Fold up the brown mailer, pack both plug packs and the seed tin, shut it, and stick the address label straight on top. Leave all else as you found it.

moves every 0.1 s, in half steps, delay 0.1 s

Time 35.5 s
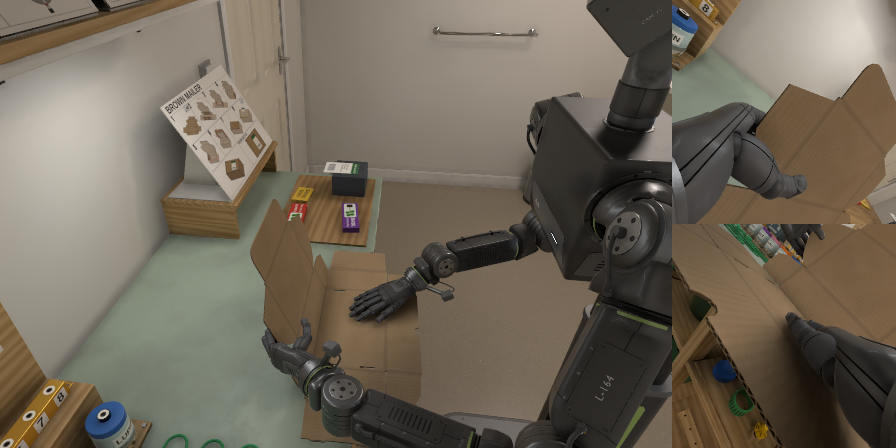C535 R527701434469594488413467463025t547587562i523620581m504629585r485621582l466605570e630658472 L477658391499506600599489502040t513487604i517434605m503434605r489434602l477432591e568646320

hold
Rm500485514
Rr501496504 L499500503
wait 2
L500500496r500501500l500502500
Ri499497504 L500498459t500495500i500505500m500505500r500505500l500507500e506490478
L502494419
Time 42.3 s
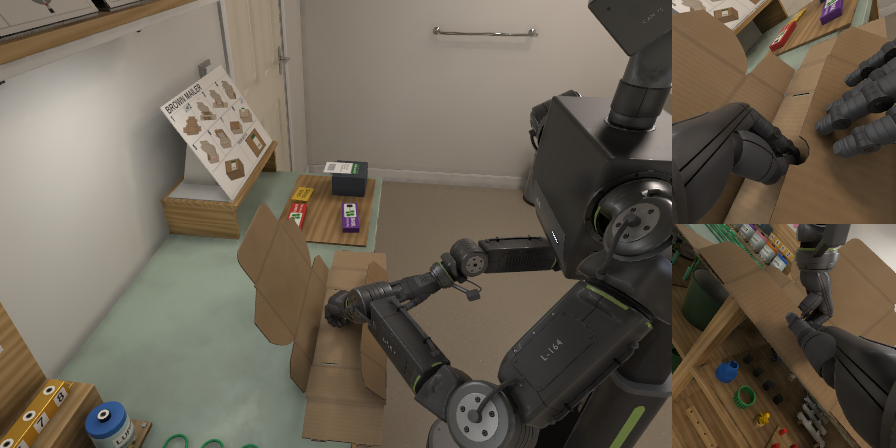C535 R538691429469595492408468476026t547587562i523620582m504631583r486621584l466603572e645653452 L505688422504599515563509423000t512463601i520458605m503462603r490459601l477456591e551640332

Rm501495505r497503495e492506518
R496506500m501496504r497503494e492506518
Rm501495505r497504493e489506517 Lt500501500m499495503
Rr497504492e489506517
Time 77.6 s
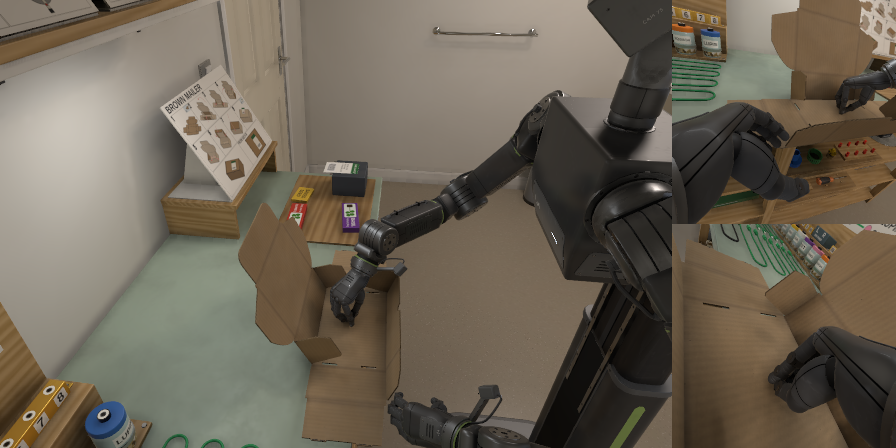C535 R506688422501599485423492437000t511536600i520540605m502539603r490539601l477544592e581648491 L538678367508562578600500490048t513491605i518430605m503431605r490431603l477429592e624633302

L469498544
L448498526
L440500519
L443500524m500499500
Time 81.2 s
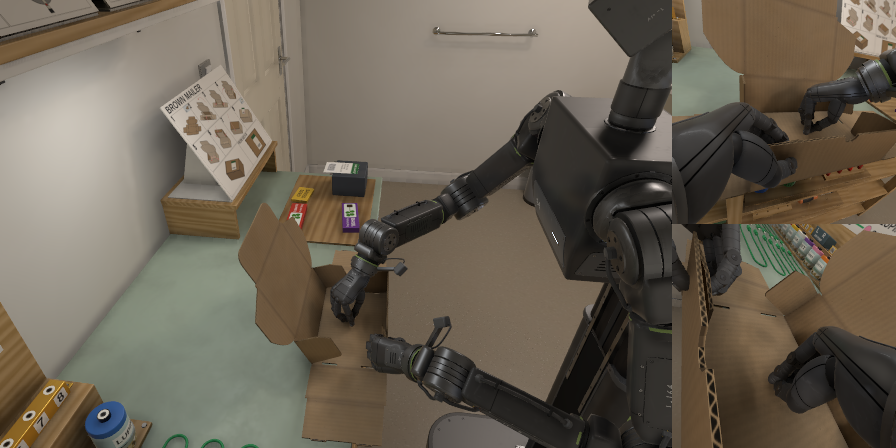C535 R506688422501599485423492437000t511536600i520540605m502539603r490540601l477544592e581648491 L524678399508561579600500490005t513467602i517449604m504451604r490449602l476447592e609655326

L496500497t500501500i500499500m500499500r500497500l500497500
L494500489t500501500i500498500m500498500r500496500l500496500
L496500480t500501500i500497500m500497500r500496500l500496500
Rm499505504 L494500464t500501500i500497500m500497500r500496500l500496500
L495500448t500506500i500494500m500493500r500492500l500492500
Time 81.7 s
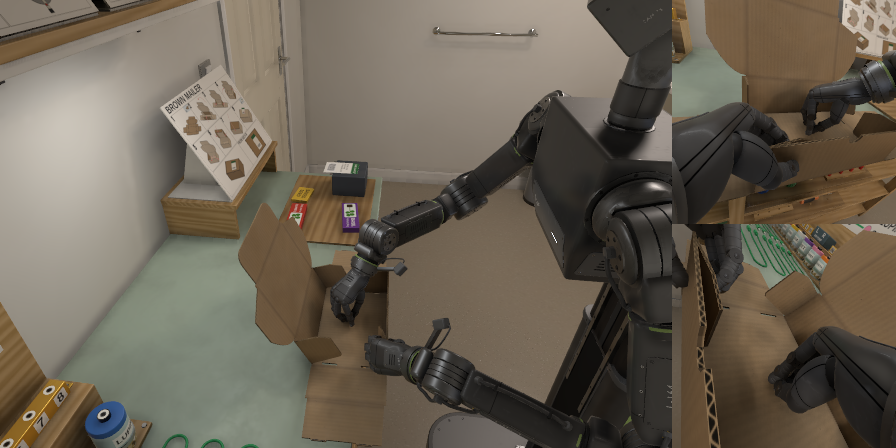C535 R506688422502599485423492437000t511536600i520540605m502539603r490539601l477544592e581648491 L524678397508561579600500490012t513471603i517446604m504448604r489445602l477443592e609653323

L492502431t500515501i500485501m500487501r500488500l500488500
L496502422501500502500t500524500i500478501m500486501r500487500l500485500e506462440
L521506427510490506500t500528500i500480501m500484501r500487500l500485498e545458448
L555512438517480511500t500517500m500485500r500488500l500490497e583452459
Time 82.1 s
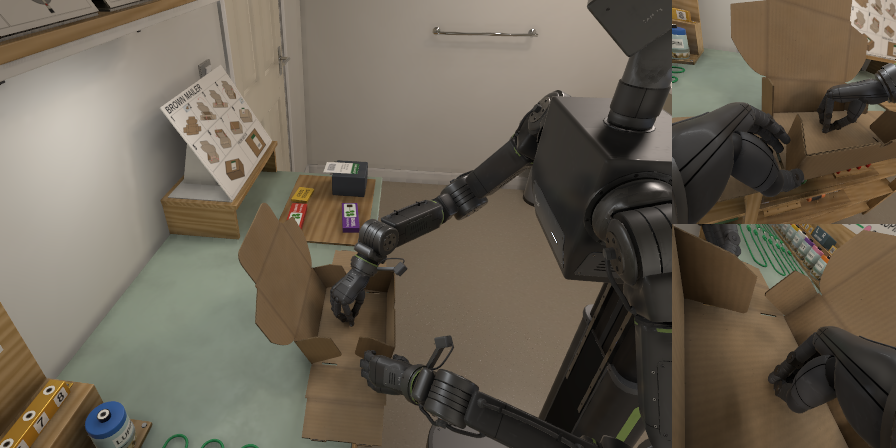C535 R506688422502599485423492437000t511536600i520540605m503539603r490539601l477544592e581648491 L523678387508561579600500490038t513485604i517431605m504436605r489433603l476430592e609649315

Rm498505504 L578516446524472514500t500506500i500497500e602444465
L584518449525468516500i500501500e617454502
L579522448524466514500
L571526450524464514500
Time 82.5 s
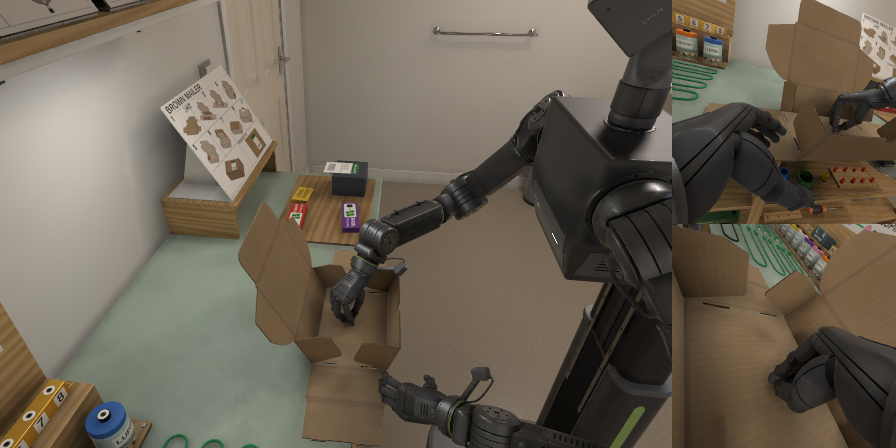C535 R506688422502599485423492437000t511536600i520540605m502539602r490539601l477544592e581648491 L535680375489549587599510507066t513500604i517421605m504422605r489422603l477423591e631640313

L548534455527466512500
L524544464531468511500e550530632
L501554468533470507500e505534597
L488558470535470506500e480538580
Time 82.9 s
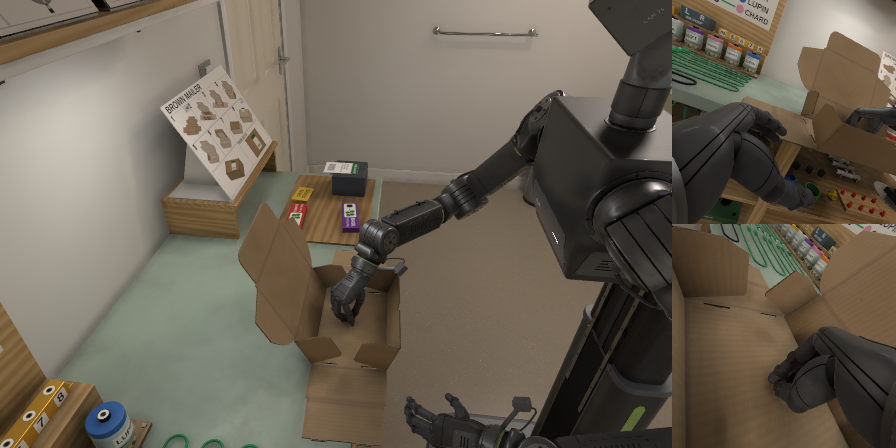C535 R507688422501599485423491437000t511536600i520540605m502540603r490540601l477544592e580648491 L542686367469533589595514528066t513500604i517421605m504422605r489421603l477423591e643644337

L477556474534472504500
L466552480531474503500
L436538492520482503500
L413518500
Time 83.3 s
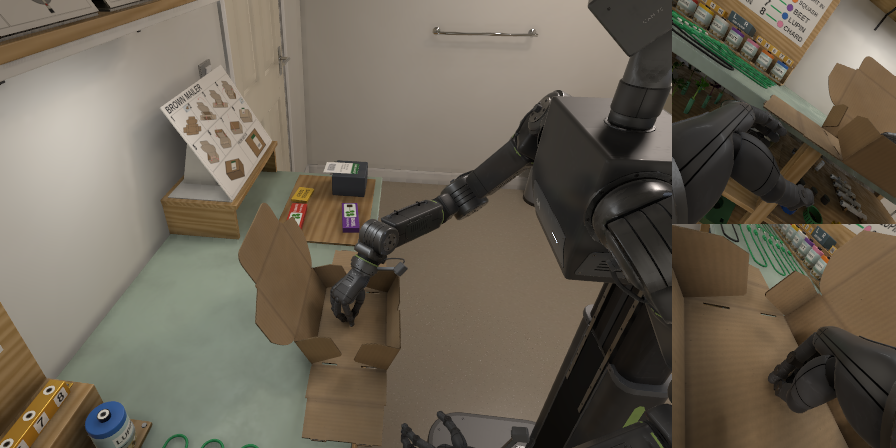C535 R506688422501599485423492437000t511536600i520541605m502539603r490540601l477544592e581648491 L538695362453513587588509546066t513500604i517422605m504422605r489421603l477423591e635652347

L426484502499498503500
L460452497491502505500
L487436493481506511500
L496436493471510518500e517486464
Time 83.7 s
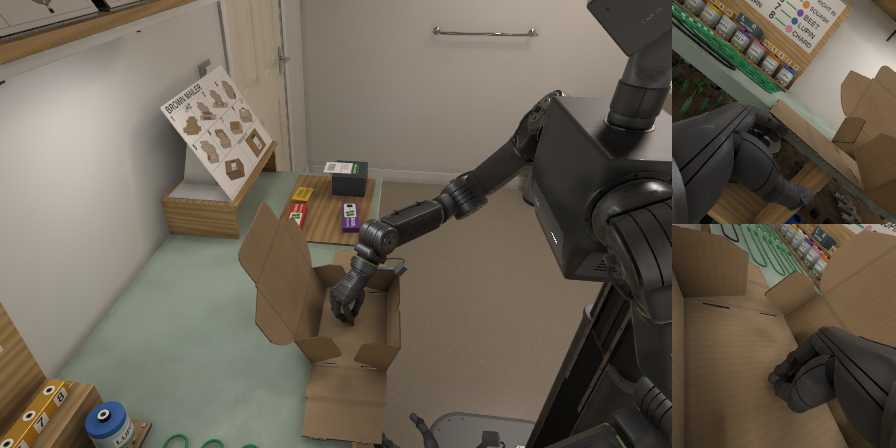C535 R506688422502599485423492437000t511536600i520540605m502539602r490539601l477544592e581648491 L526691362452513587588512547066t513500604i517422605m504422605r489421603l477423591e631653345

L496446497467514523500
Ri499500500m499504503 L494454501466514525500i501499500
L492460502464514526500i501499500
L490462503464514526500e493496467
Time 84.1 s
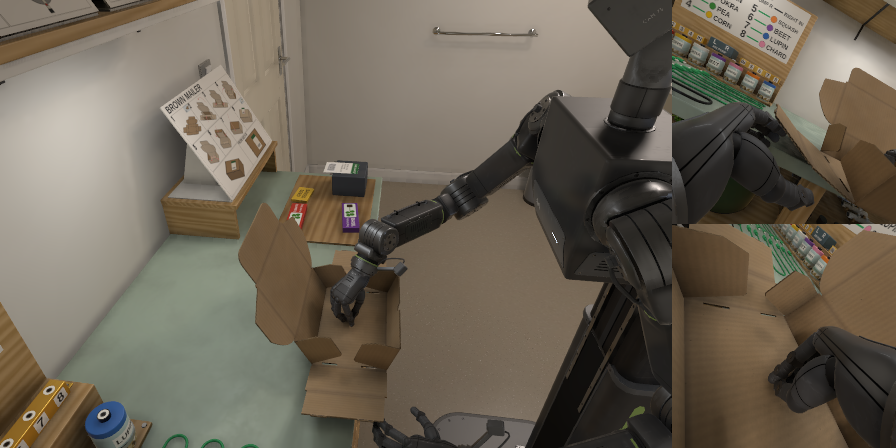C535 R506688422502599485423492437000t511536600i519541605m502539603r490540601l477544592e581648491 L526682361456524587588532536066t513500604i517422605m504422605r489421603l477423591e632652339

L488464507463514525500e489492456
L486468508465514524500i501499500e488492457
Ri500499499 L485470510465514524500
L483474511466514525500
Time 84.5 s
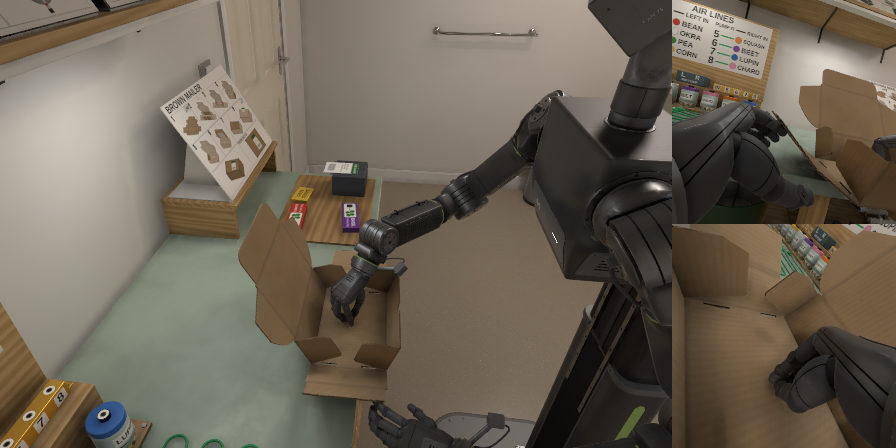C535 R506688422502599485423492437000t511536600i519541605m502540603r490540601l477544592e581647491 L524677362459537583584551519066t513500604i517422606m504422605r489421603l477423591e630651332

L482476512466514525500
L481476515465514524500i501498499
L479476516463516525500
L479476516463516525500
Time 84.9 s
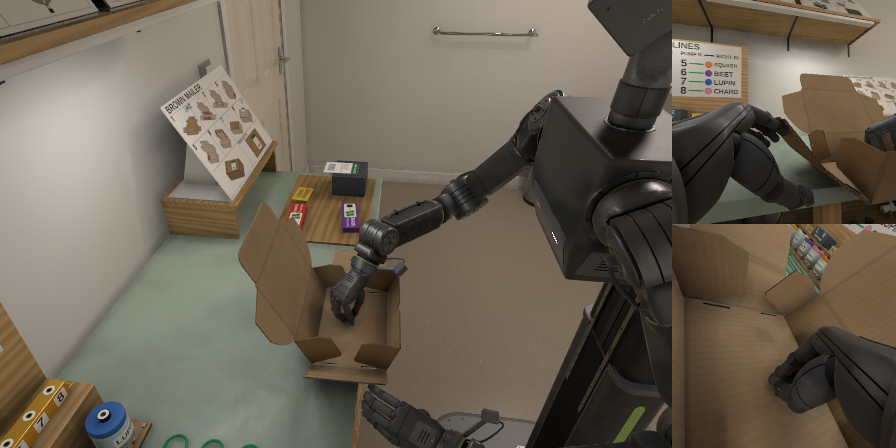C535 R506688422501599485423492437000t511536600i519539605m502539602r490539601l477544592e581648491 L521673363460548578576565499066t513500604i518422605m504422605r489421603l477423591e626651329

L480478518465514524500
L480478518465514524500e472498470
L479480520465514524500e469496469
L480482522463514525500i500498500e468496470
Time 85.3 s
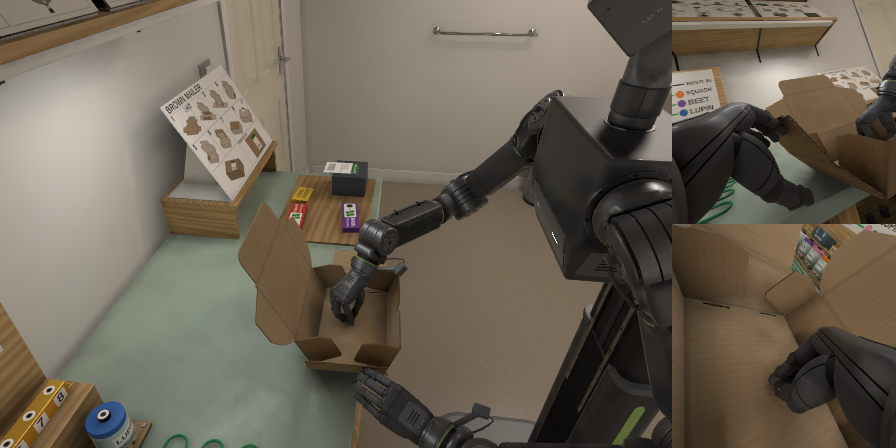C535 R506688422501599485423492437000t511535600i519539605m502539602r490539601l477544592e581648491 L517669366458559569565573478066t513500604i518421605m504422605r489421603l477423591e621651324

L478480523464514526500e467496473
Rt499501500 L479480525466514525500i500498501
L480480527465514524500
L483482532467512523500i500499500
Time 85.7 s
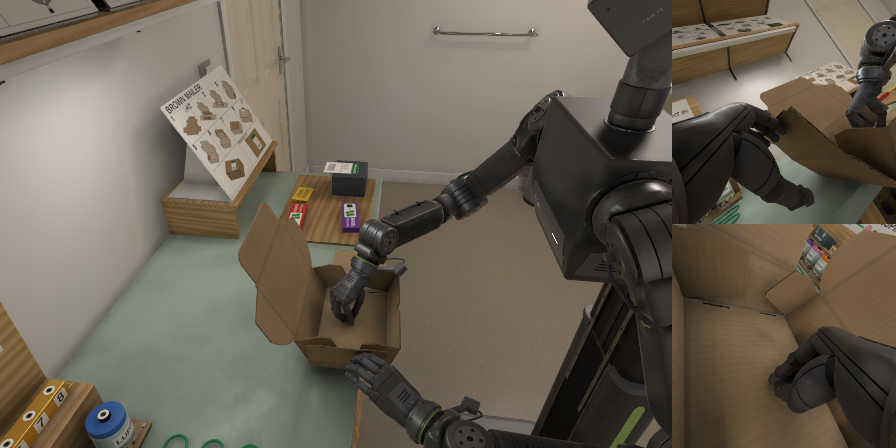C535 R506688422501599485423492437000t511535601i519539605m502539602r490539601l477544592e581648491 L514667369455565561553575459067t513500604i518421605m504422605r489421603l477423591e616650320

L491484550476508515500
L501488568i501500500
L506496579496502502500i501500500
Ri501501501 L508502578
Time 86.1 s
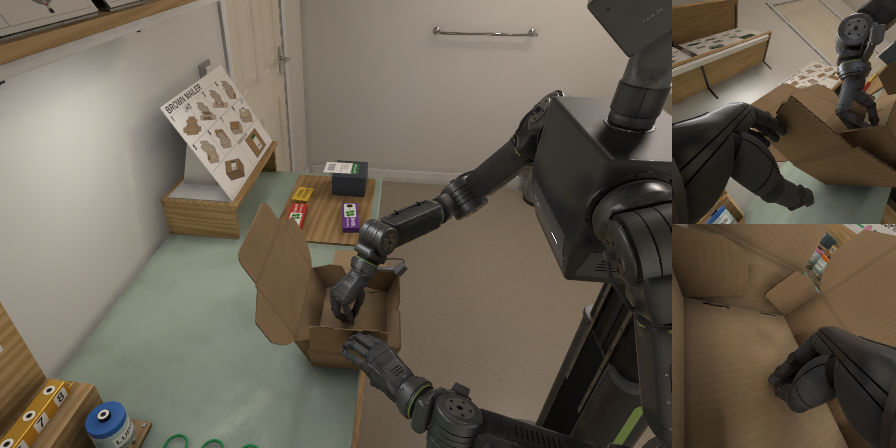C535 R506688422501599485423492437000t511535601i519539605m502539602r490539600l477544592e581648491 L512664376451569553543572445067t513500604i518421605m504422605r489421603l477422591e611650317

L506504565
Rt500500499 L505504547
L504502528
L500500513
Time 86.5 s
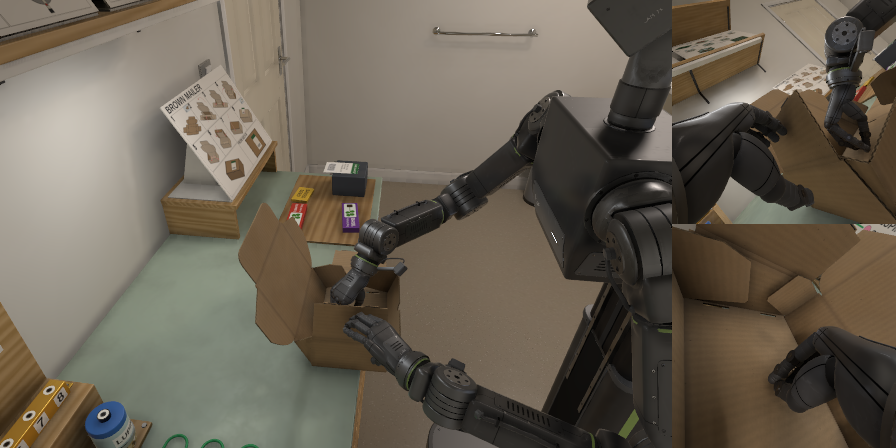C535 R506688422502599485423492437000t511536600i520540605m502539603r490539601l477544592e581648491 L513665388451569553542572445066t513500604i518421606m504422605r489421603l477422591e610652321

Li500500499
hold
Li500499500
hold
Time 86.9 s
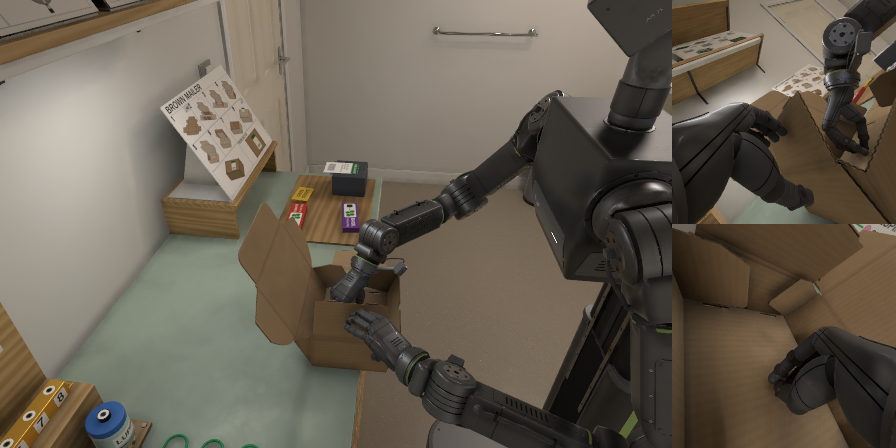C535 R506688422502599485423492437000t511535600i520540605m502539602r490539601l477544592e581648491 L513665389451569553542572445066t513500604i517422605m504422605r489421603l477422591e609653322

Ri499500500 Le513512532
Le523524563
Le527530588
Li501498500e525528596
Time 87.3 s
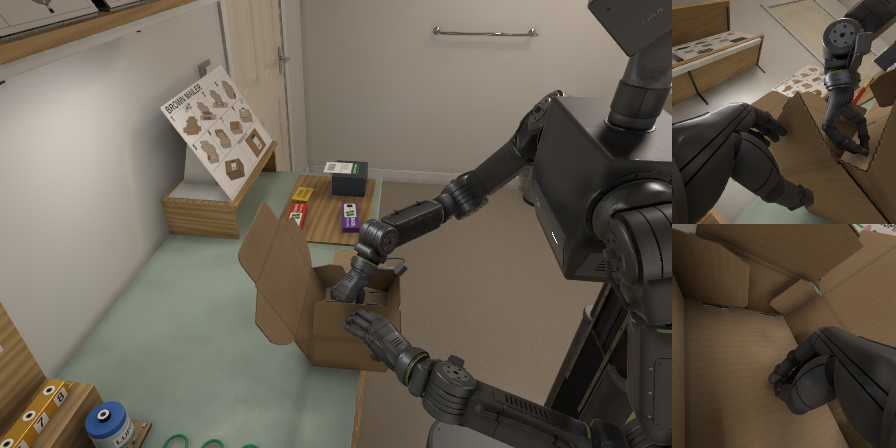C535 R506688422502599485423492437000t511535600i519540605m502540603r490540601l477544592e581648491 L513665389451569553542572445066t513500604i517422605m504422605r489421603l477422591e612656330

Le520522599
Ri500499499 Le511514574
L499502503
Rt499501500
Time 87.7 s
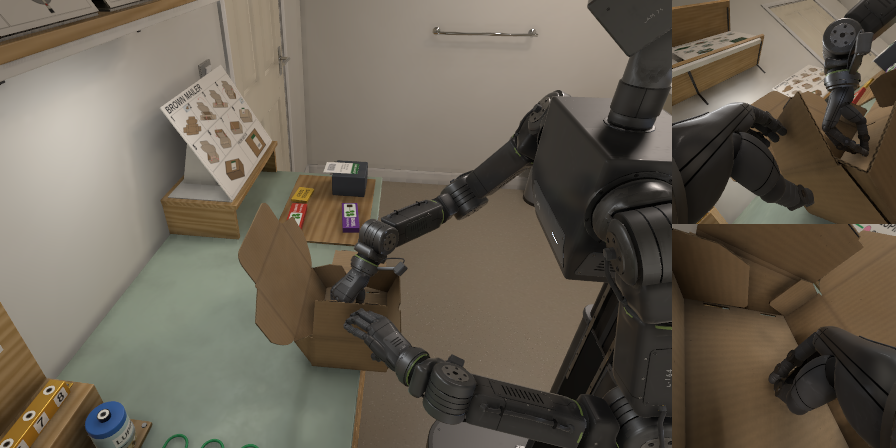C535 R506688422502599485423492437000t511535600i519541605m502539603r490540601l477544592e581648491 L513665389451569553542572445067t513500604i518421606m504422605r489421603l477422591e615659343

hold
Rt499501501i499498500
hold
L500502496t500496500i500502500m500503500r500502500l500503501
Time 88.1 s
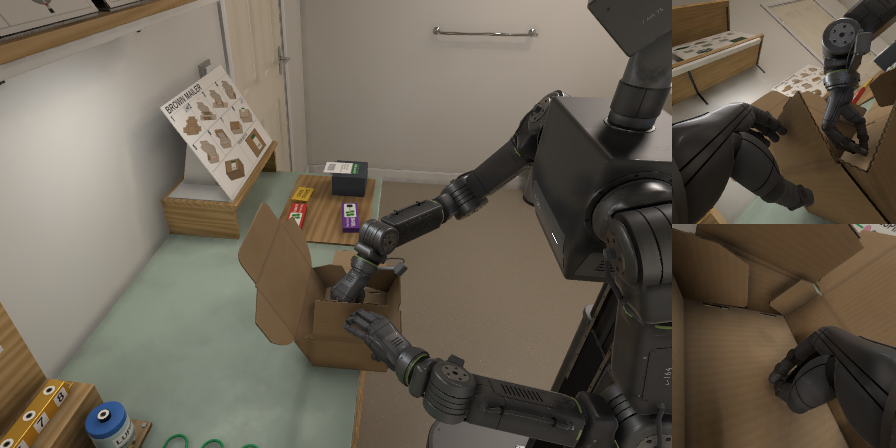C535 R506688422502599485423492437000t511536601i519540605m502540603r490540601l477544592e581648491 L513665389451569553542572445067t513500604i518421605m504422605r489421603l477422591e615659344

L501504461t500490500i500508500m500508500r500507500l500509501e500490450
L502508421t500487500i500512500m500512500r500511500l500510501e505482426
L505512401503500496500t500494500i500511500m499511500r500511500l500503500
L506512408508496493500t500495500i500504500m499505500r500504500l500502500
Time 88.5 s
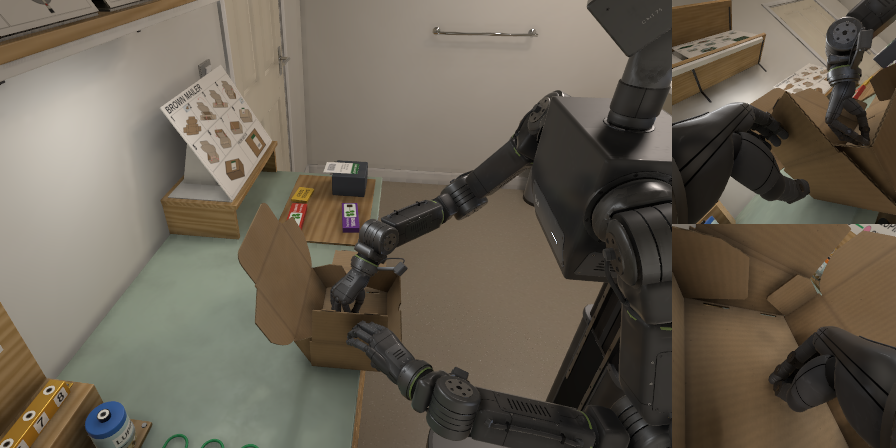C535 R506688422502599485423492437000t511536601i519540605m502540603r490540601l477544592e581648491 L514666379452569553543572445045t513489604i517431605m504433605r489432603l477432592e616656334

L508514436516492487500t500501500i500501500m499500500r500503500
L510512465522488479500t500492500i500504500m500502500
L512512484529488473500t501481497i500510499m501505499
L514512492530486472500t502471493i500515497m501509498
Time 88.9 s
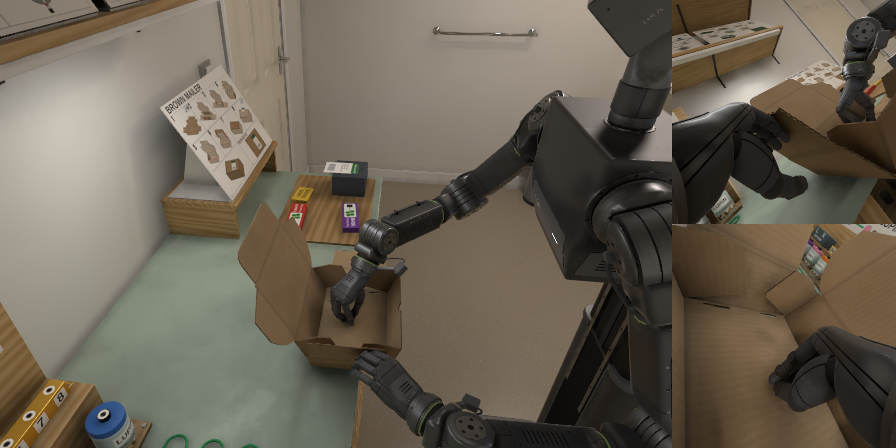C535 R506688422502599485423492437000t511536601i519540605m502540603r490540601l477544592e581648491 L516668370456567559553573457033t513482604i517437605m503436605r489434603l477433592e619655333

L514512492530486472500t500504500i500499500m500499500
L515512494530486472500
L515512494530486472500e523490496
L513510495530486472500e524486485
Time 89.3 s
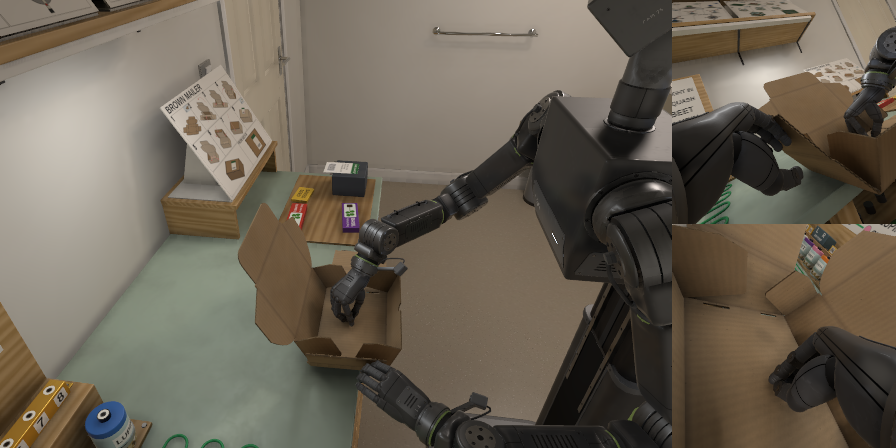C535 R506688422502599485423492437000t511536601i519540605m502540603r490540601l477544592e581648491 L519669369461563567567570473032t513481604i517437605m503436605r489434603l477433592e622655334

Rt500500499 L515510494529486470500e524486485
L513508495529486470500e522490495
L513508495530486472500e522492502
L513508495530486472500e521492505
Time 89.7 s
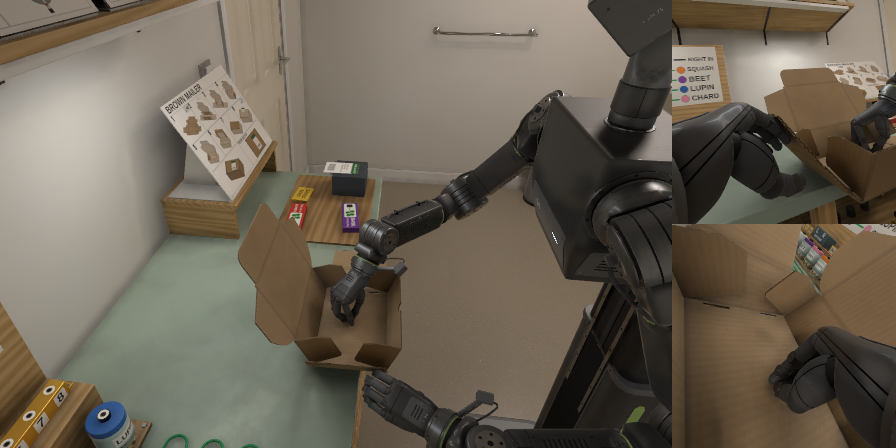C535 R506688422502599485423492437000t511535600i519540605m502540603r490540601l477544592e581648491 L522671368466555576581558494038t513486604i517436605m503435605r489434603l477433592e627652333

L512508493530486472500
L512506493530486472500
L512506493530486472500
Rt499501500 L513506495530486472500
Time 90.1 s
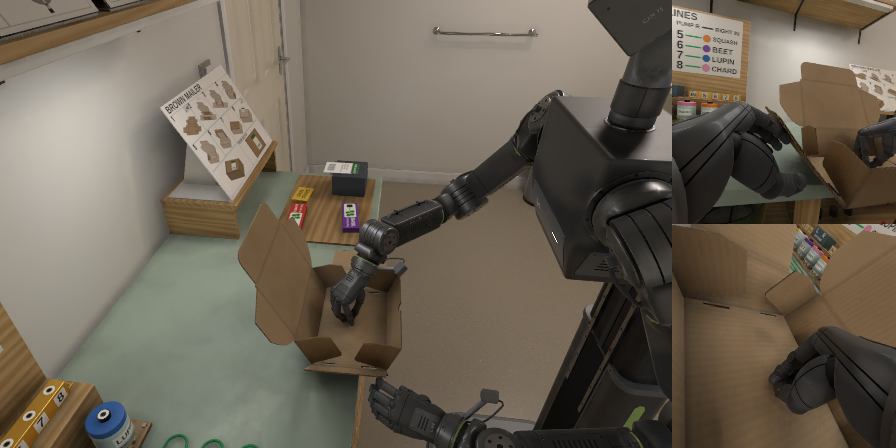C535 R506688422502599485423492437000t511535600i519540605m502539603r490540601l477544592e581647491 L524672367468546583590543511038t513486604i517436605m503435605r489434603l477433592e631650333

L511504496530486472500
L514502497529486473500
L514502497526488472500
L519502497522492474500
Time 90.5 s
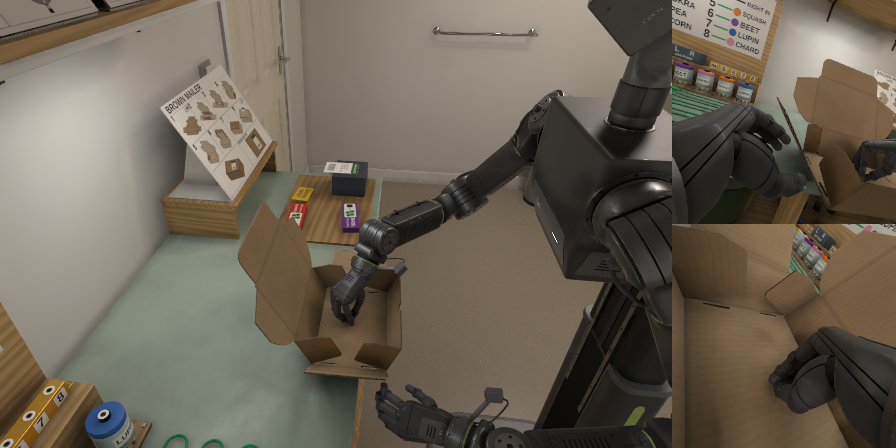C535 R506688422502599485423492437000t511535601i519540605m502540603r490540601l477544592e581647491 L527672366467536588594524525038t513486604i517436605m503435605r489434603l477433592e635648332

L530504493506504478500
L543506488489518483500
L553504485476526486500
L553502492473530488500
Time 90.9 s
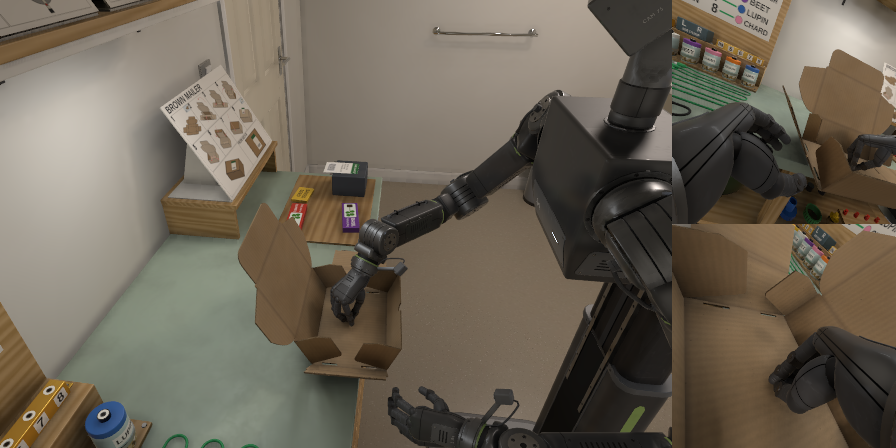C535 R506688422501599485423492437000t511535601i519540605m502540603r490540601l477544592e581647491 L533673364476539589597514521038t513486604i517436605m503435605r489434603l477433592e637644327

L529484523472530486500
L501466561472530486500
L481452586473530485500
L476450593473526488500
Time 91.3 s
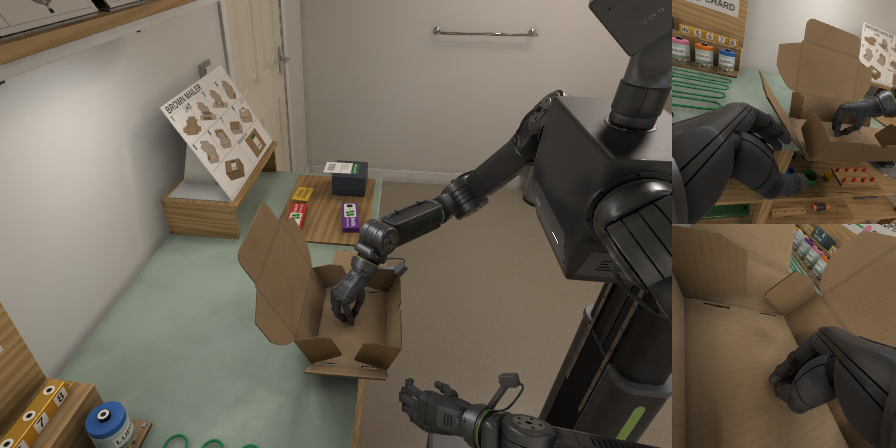C535 R506688422501599485423492437000t511535601i519540605m502540603r490540601l477544592e581647491 L537669372498557582600505498038t513486604i517436605m503435605r489434603l477433592e630637309

L477460599474516494500
L482472605479508503500
L487484610483502507500
L489494613487502509500
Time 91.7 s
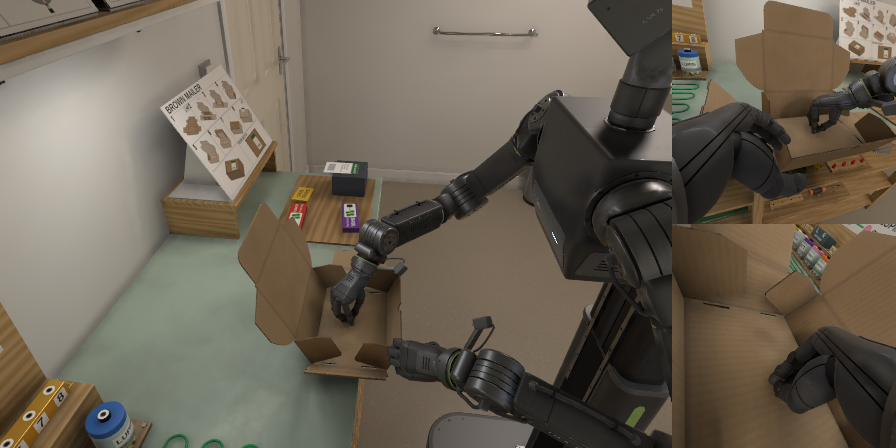C535 R506688422502599485423492437000t511535601i519540605m502539603r490540601l477544592e581648491 L535664389505567574599503490038t513486604i517436605m503435605r489434603l477433592e620648319

L483508612490500508500
L479522603
L483538573
L490548540
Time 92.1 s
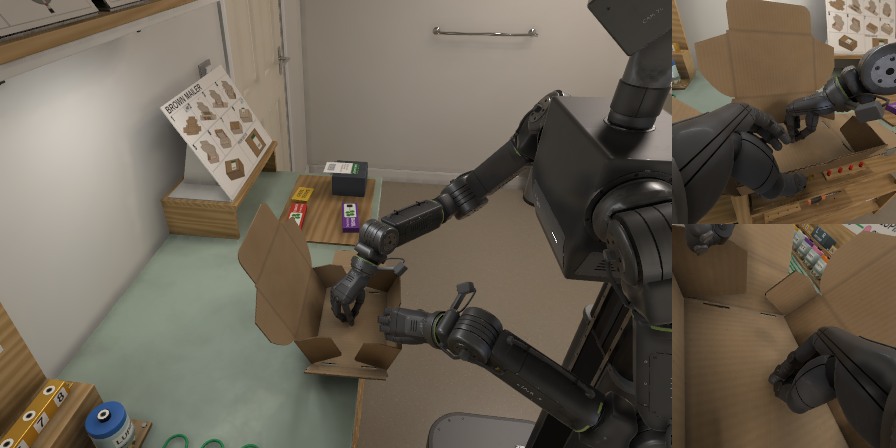C535 R506688422502599485423492437000t511535601i519540605m502539603r490540601l477544592e581648491 L531668407503570571599506490038t513486604i517436605m503435605r489434603l477433592e616657335

L497548515
L499542503e507500505
L500526500
hold
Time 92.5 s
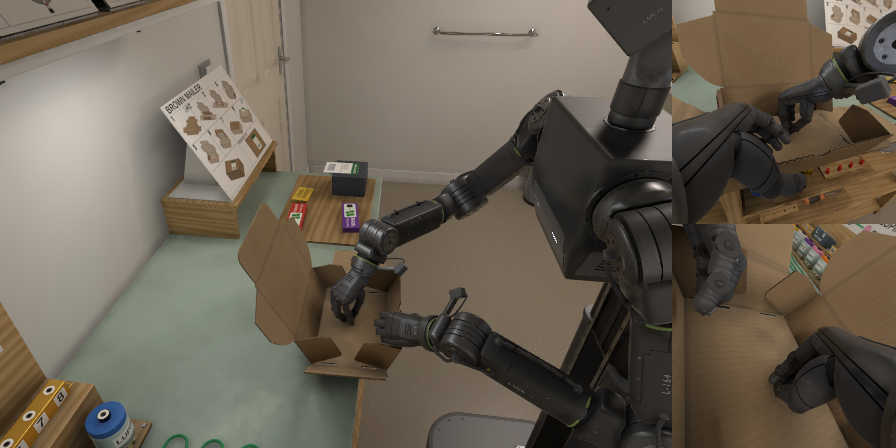C535 R506688422502599485423492437000t511535601i519540605m502539603r490540601l477544592e581648491 L531675408503570571599506490038t513486604i517436605m503435605r489434603l477433592e616657337

L498504501l499500500
hold
Ll499500499
hold
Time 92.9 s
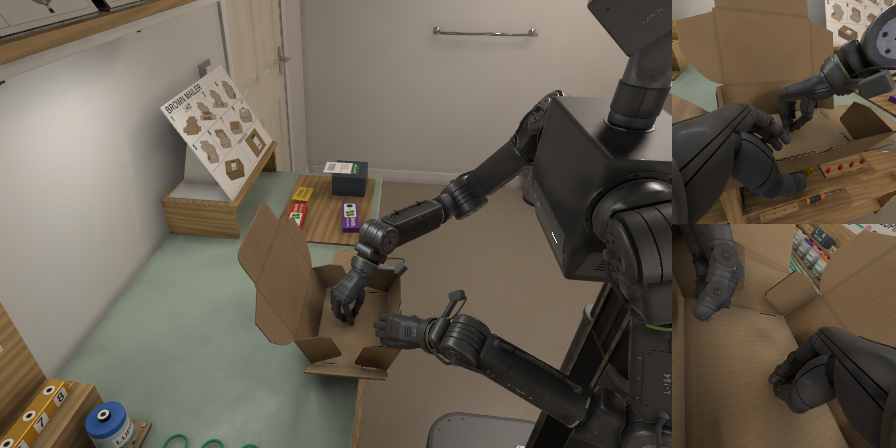C535 R506688422502599485423492437000t511535601i519540605m502540603r490540601l477544592e581648491 L531675408503571571599506490038t513486604i517436605m503435605r489434603l477433592e616657337

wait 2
Lt500496500i500505500m500505500r500506499l501507500
hold
Lt500496500i500505500m500505500r500506500l500507500
Lt500497500i500505500m500505500r500505500l500505500
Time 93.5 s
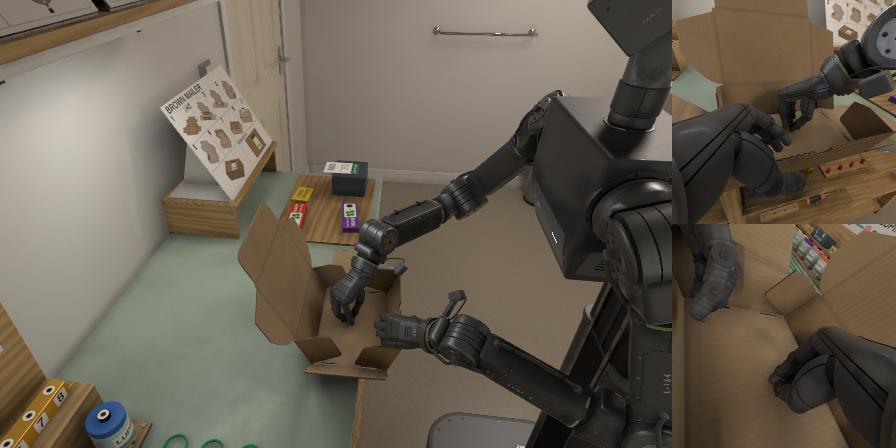C535 R506688422502599485423492437000t511535601i519540605m502539603r490540601l477544592e581648491 L531675408503570571599506490031t513483604i517440605m503439605r489440602l477439591e616657337

Lt500497500i500505500m500505500r500505500l500505500
Lt500497500i500505500m500505500r500505500l500505500
Lt500497500i500505500m500505500r500505500l500505500
Lt500496500i500505500m500505500r500505500l500504500
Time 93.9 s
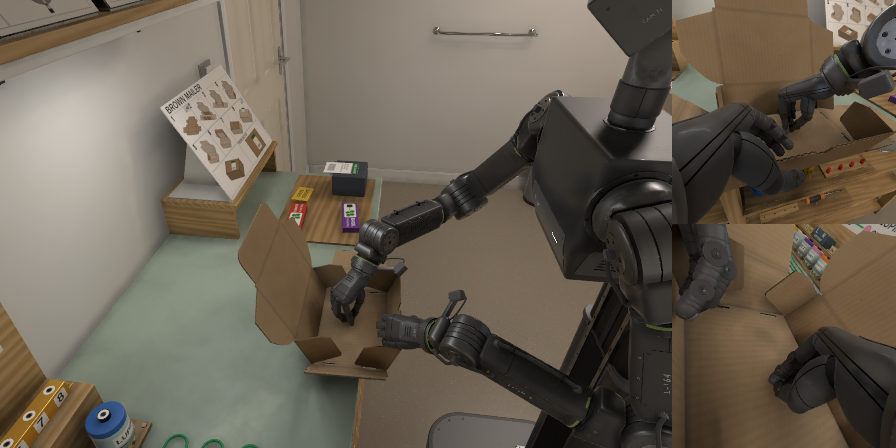C535 R506688422502599485423492437000t511535601i519540605m502539603r490540601l477544592e581648491 L531675408503571571599506490022t513480604i517446605m503445605r489445602l477445591e616657337

Li500505500m500505500r500505500l500504500
Lt499496500i500506500m500505500r500505500l500504500
Lt499496500i500506500m500505500r500505500l500504500
Lt500496500i500506500m500505500r500505500l500504500
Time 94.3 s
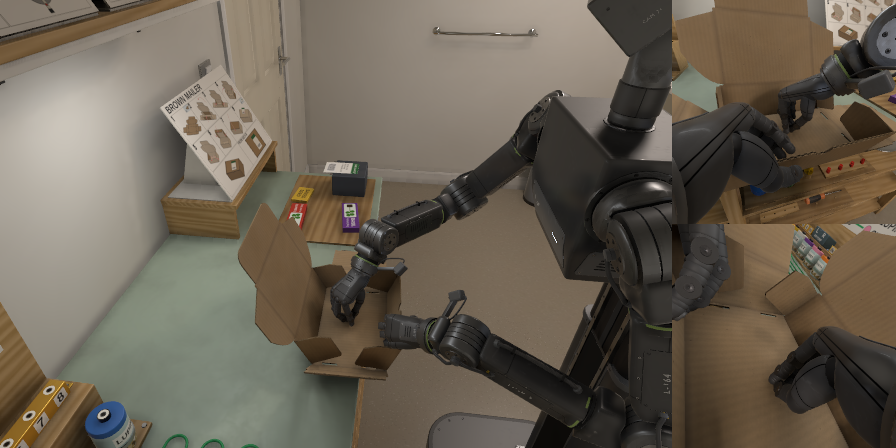C535 R506688422502599485423492437000t511535601i519540605m502539603r490540601l477544592e581648491 L531675408503571571599506490011t513476604i517452606m503451605r489452602l477450591e616657337

Lt500496500i500505499m500505500r500505500l500504500
Lt500496500m500505500r500501500l500504500
Lt500497499i500502499m500500499r500502499l500506500
Lt501491497i500504498m500501498r501503499l500506500
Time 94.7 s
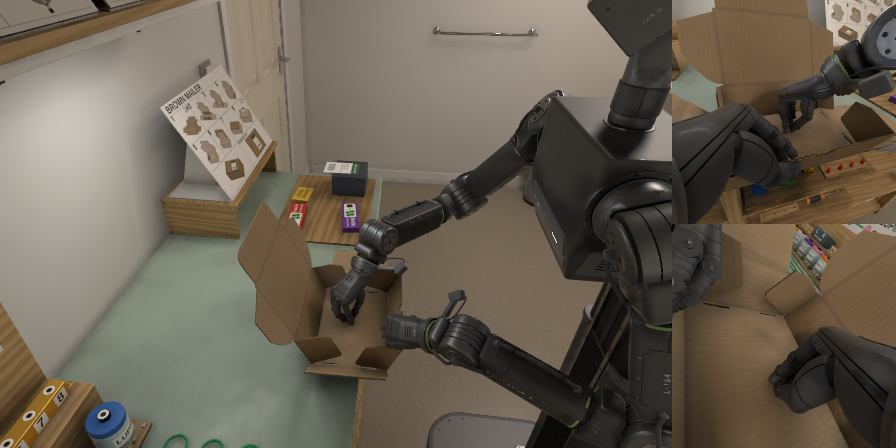C535 R506688422502599485423492437000t511535601i519540605m502539603r490540601l477544592e581648491 L531675408503571571599506490004t512473605i517458605m503456606r489454603l477454592e616657337

Lt502484494i499507497m500502498r501503499l501501500
L501502502500500500500t502482493i499508497m500503498l501503499
Lt502483494r500503498
Lm501503499l500503499
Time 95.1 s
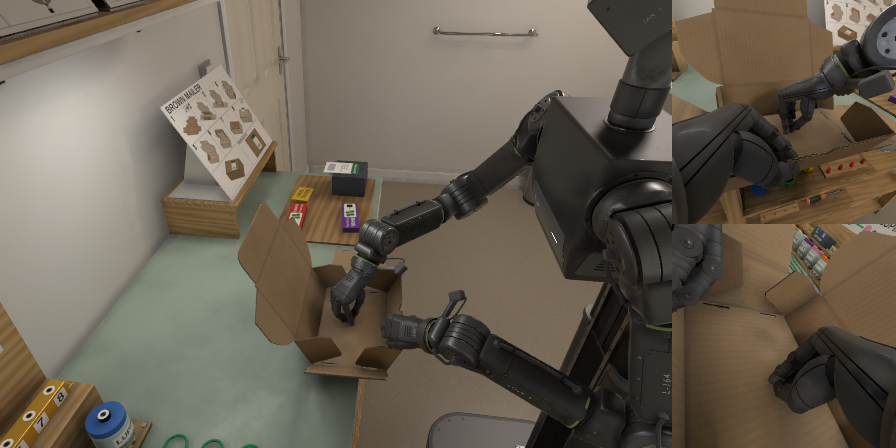C535 R506688422502599485423492437000t511535601i519540605m502539603r490540601l477544592e581648491 L531675408503571571599506490000t512471604i517461604m503457604r490455603l477455592e616657337

L498500501
L496500502
L492498502501500497500t503483494
L492498502500500496500
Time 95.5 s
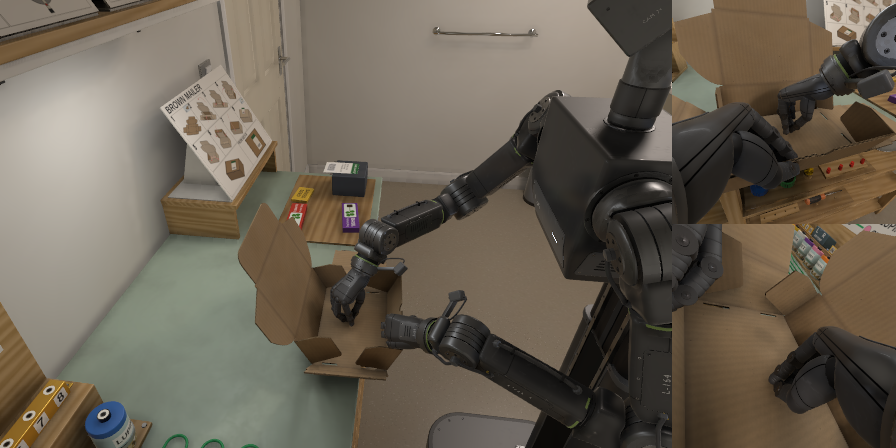C535 R506688422502599485423492437000t511535601i519540605m502539603r490540601l477544592e581648491 L531675408503571571599507490000t512472604i517462604m504458604r489455602l477456592e616657337

L490498503
L492500502500498496500
L492500502i500507497r500501500l500502499
hold
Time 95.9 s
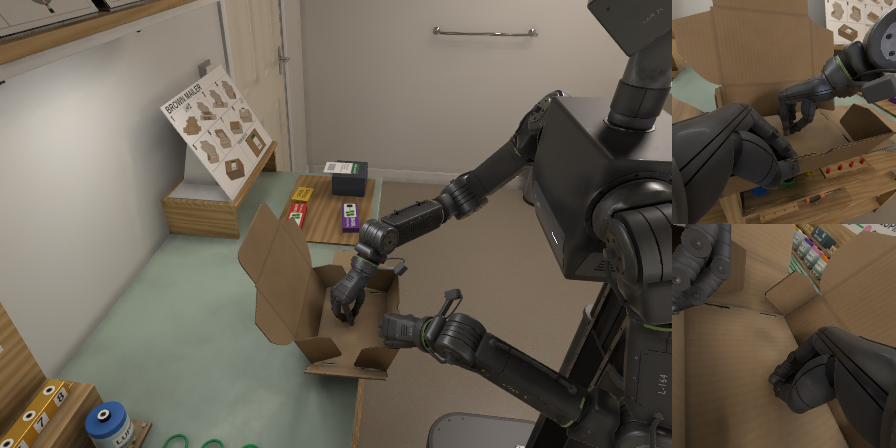C535 R506688422502599485423492437000t511535601i519540605m502539603r490540601l477544592e581648491 L529675409504570571599504490000t512471604i517461604m504458604r489456602l477456592e614658337

L496500502499500498500
hold
hold
hold
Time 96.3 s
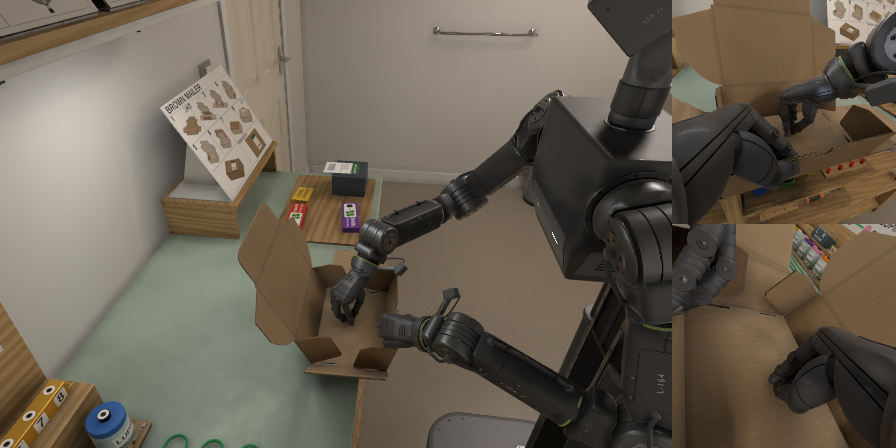C535 R506688422502599485423492437000t511535601i519540605m502539603r490540601l477544592e581648491 L529675409505571571599504490000t512471604i517461604m504458604r489456602l476457592e613658338

R504484525
R503450544498500496500
R505436554491492505500 L498500501
R508442553486480512500t501501499 L496500502
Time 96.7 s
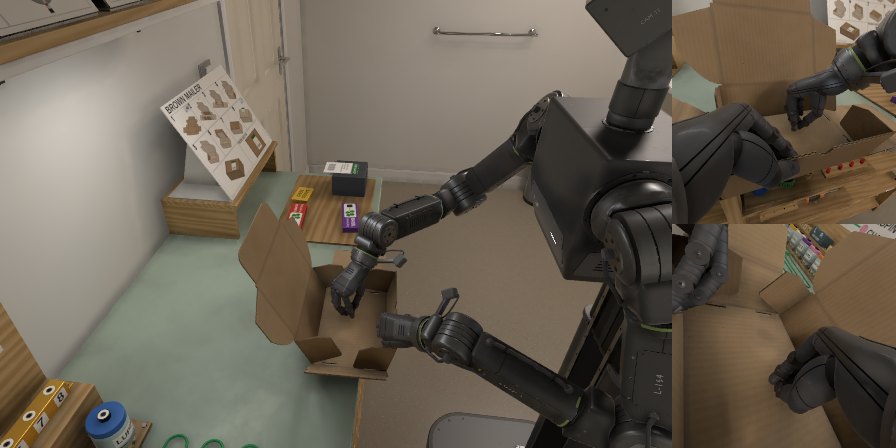C535 R507682428502599484424491436000t510535600i519540605m501543605r490542602l477544592e581645496 L528675409505571571599503490000t513471604i517461604m504458604r489456602l476457592e613658338

R513458550482472517500t502512495i499493497m501497498 L496500502
R512468548480470518500t504522488i498486493m502493496 L494502501
R513474550478470519500t504523487i498486493m502492496 L494502501t501487495r501502499l500500501
R513478550479468520500t503512494i499493497m501495498 L493502499t501489496i500507497m500501499
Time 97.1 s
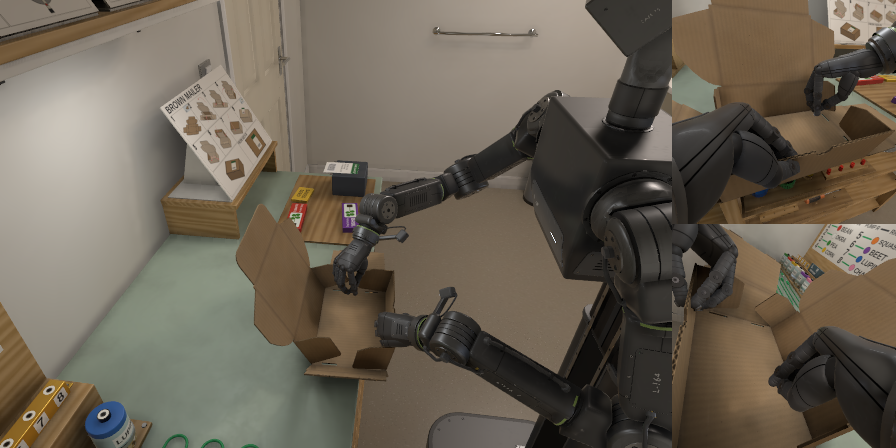C535 R509675436495596473438476425000t509541598i517536603m501543605r490542602l477544592e586640507 L527675409505571571599503490000t513471604i517460604m504458604r489457602l476457592e612658338

R513478550478468521500t502503498i501498499m502496498 L496502500t501487495i499508496r500501500l501501500
R511478549478468521500t501494501i501503501m502498499 Lt501485495l501502499
R511478549479468520500t500494502 Li499509496
R511480544479470520500i500503501 Lm500502500r500501499
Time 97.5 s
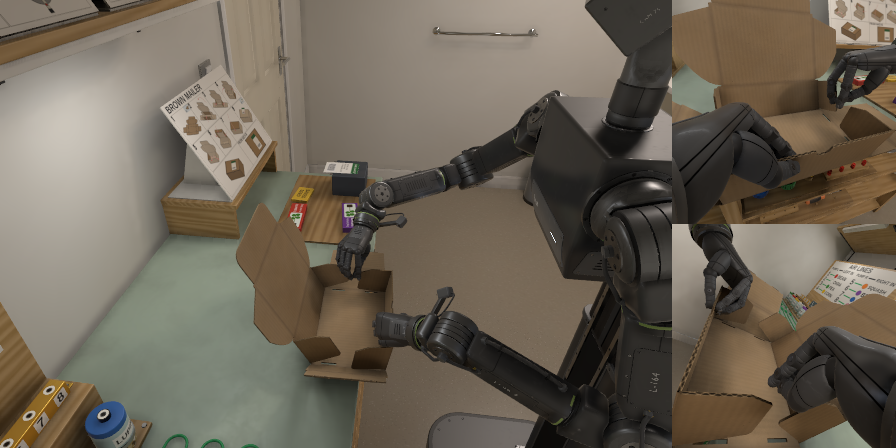C535 R510671445490591459457459419000t510538599i518536603m502543605r490542602l477544592e590637511 L527675409505571571599503490000t513471604i517460604m504458603r489457602l477458592e611658338

R507484530485480515500t500498501i501503501 Lr500502499
Lt500487495i496506497m500501500r500501500
Lt499488496i495504498m499500500
R502500499500498500500 Lt500486495i496506497
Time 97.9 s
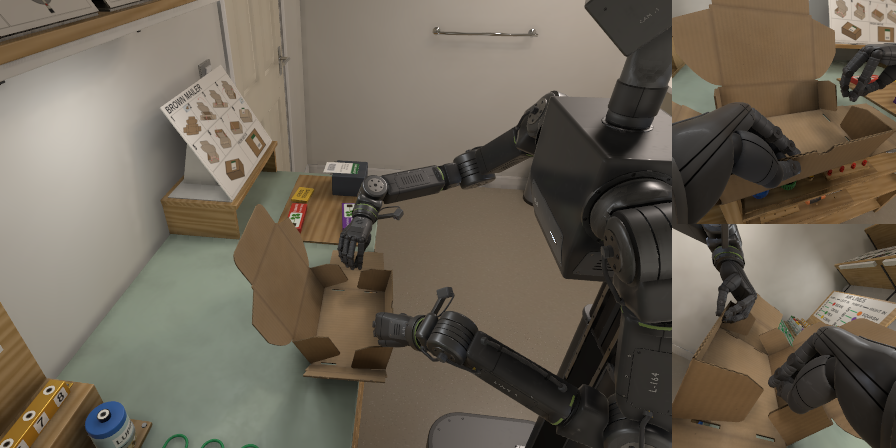C535 R511669449488587452467451419000t509537599i518536603m503543605r490542602l477544592e591638512 L526675409505571571599503490000t513471604i518461605m504458604r489458602l477458592e611658338

R502500499 Lt500485494i498509495m500501499r501502499
Rt500498500 Lt500484494i499510495
Rt499496500i502503501m500498499
Rt508501500i504515504m500503501r500501500 Lr500501500
Rt526511494i505539505m499523506r498514504l498504501
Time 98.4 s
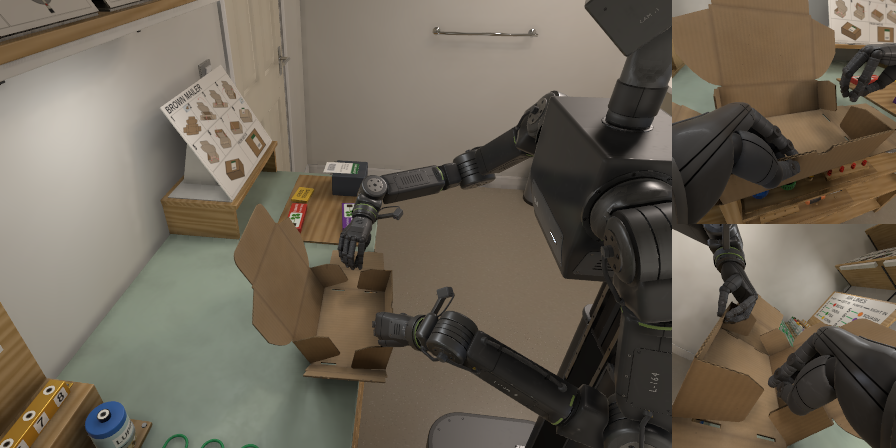C535 R511669449488587452468451419000t510537599i519537604m502543605r490542602l477544592e591638511 L526675409505571571599503490000t513471604i519461604m504458604r490458602l477458592e611658338

Rt537522484i506562496m499558500r496540503l491519501
Rt533533472i503569477m501574484r496561493l487539495
Rt512537467i501549474m502560475r498559480l492547485
Rt501528474i499525480r500540477l496535483 Lr500502499
